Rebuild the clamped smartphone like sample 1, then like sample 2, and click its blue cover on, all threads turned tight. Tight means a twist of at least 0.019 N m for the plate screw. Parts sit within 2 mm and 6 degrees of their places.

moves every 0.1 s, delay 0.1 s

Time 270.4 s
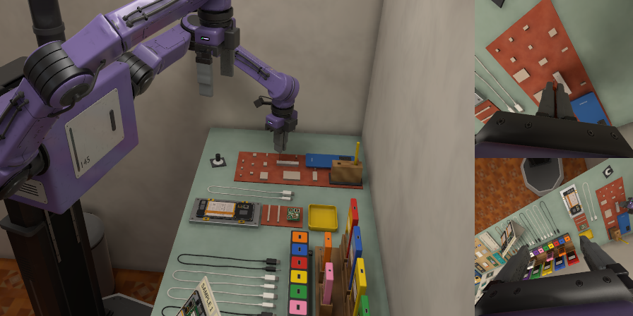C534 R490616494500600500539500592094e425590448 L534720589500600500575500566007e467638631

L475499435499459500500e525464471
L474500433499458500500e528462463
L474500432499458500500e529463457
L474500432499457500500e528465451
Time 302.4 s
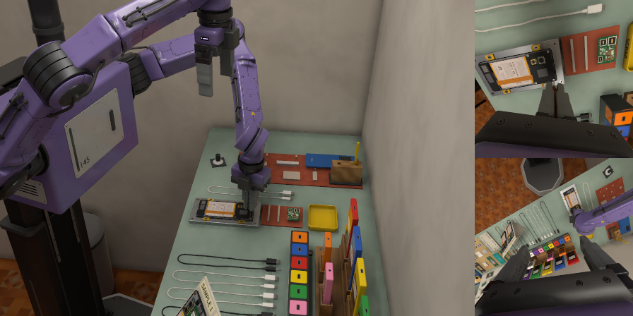C534 R490616494500600500539500592094e425590448 L509722520500600500583500444007e494629593

L500503500500534500500
L500503500500535500500
L500503501500549500500
L500503501500565500500e500513507
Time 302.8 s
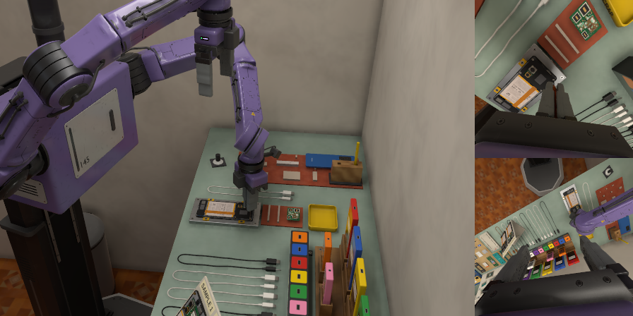C534 R490616494500600500539500592094e425590448 L509722520500600500546500411007e494632595

L500503501500573500500
L500503501500576500500
L500503501500577500500e500516505
L501503501500577500500
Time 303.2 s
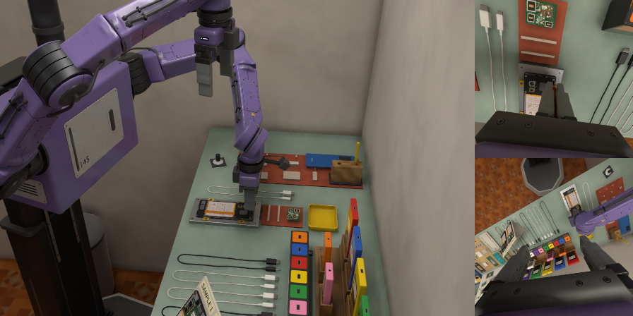C534 R490616494500600500539500592094e425589448 L509722520500600500475500403007e494635596

L501503501500577500500
L501503501500576500500e499513505
L501503501500573500500
L500503501500554500500
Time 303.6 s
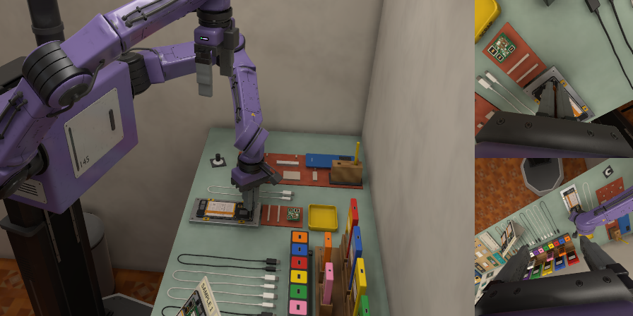C534 R490616494500600500539500592094e425589448 L510722520500600500412500453007e494639598

hold
hold
L500503500
hold
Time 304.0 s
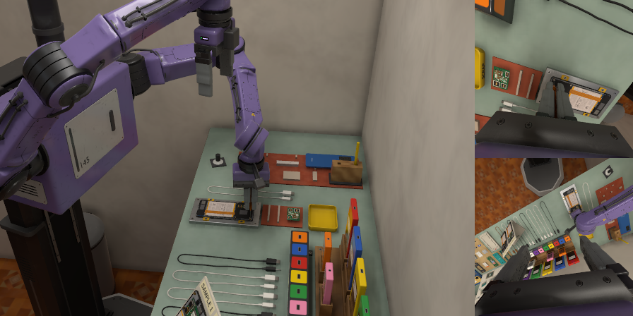C534 R490616494500600500539500592094e425590448 L510722520500600500400500498007e494641599

hold
hold
L502496502500495500500
L506489505500488500500
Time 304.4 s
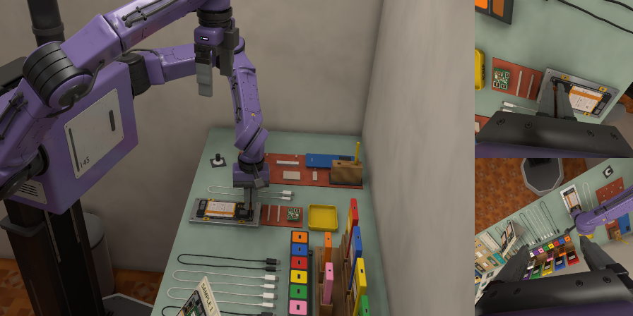C534 R490616494500600500539500592094e425590448 L510722520500600500400500499007e494641599

L518484514500473500500e494493512
L531483523500458500500e492493516
L543485532500445500500e491494517
L550487537500437500500e492493514
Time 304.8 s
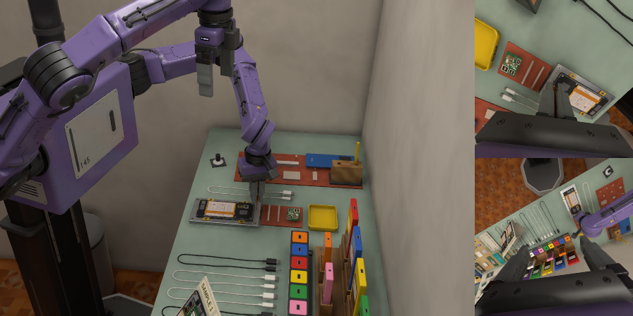C534 R490616494500600500539500592094e425590448 L515718525500600500405500469007e493639602

L553489540500434500500e492492513
L554489540500433500500e494492509
L554489540500433500500e496495506
L554489540501432500500
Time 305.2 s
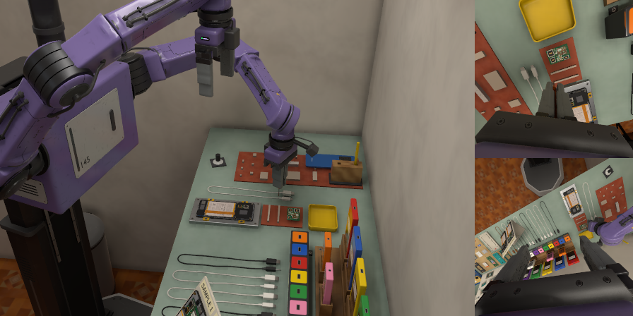C534 R490616494500600500539500592094e425590448 L532714537500600499448499414007e490637606

L554489540501432500500
L554489540501432500500
L554488540500433499500
L553488540500433499500e506495487
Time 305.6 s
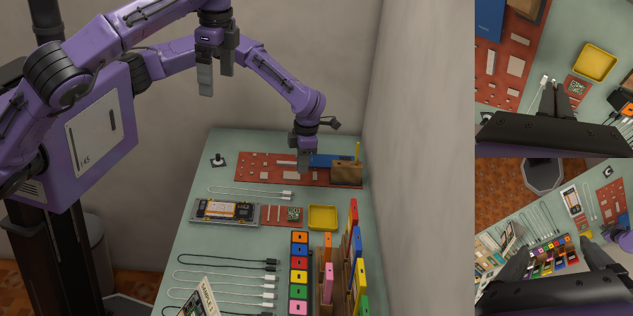C534 R490616494500600500539500592094e425589448 L549711550499600500520500402007e490635606

L553489540500433499500e509498482
L554489540500433500500e512502475
L552492538501436500500e514507469
L548496534501441500500
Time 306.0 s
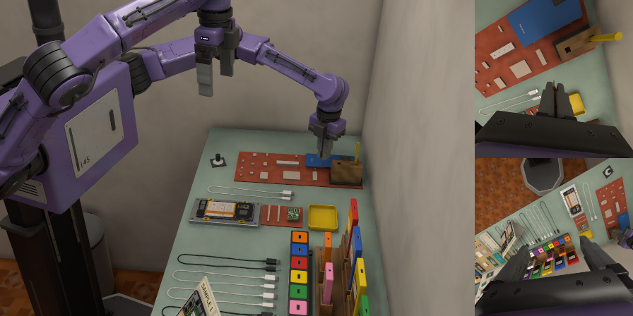C534 R490616494500600500539500592094e425590448 L566707562500600499581500441007e492634600

L536502526501455499500
L524507517500469499500
L512507509500483499500
hold
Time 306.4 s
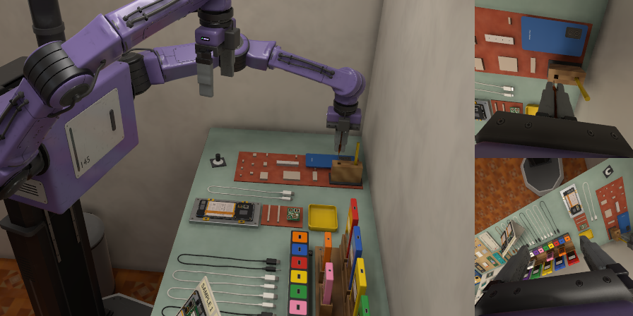C534 R490616494500600500539500592094e425589448 L578708570500600500599500486007e497638590

hold
hold
hold
L500507499
L500514499
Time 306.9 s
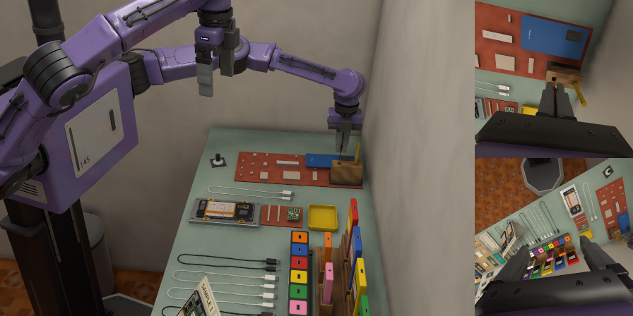C534 R490616494500600500539500592094e425590448 L578708571500600500600500490007e497639589

L500524499
L500529500
L500528500
L500522500
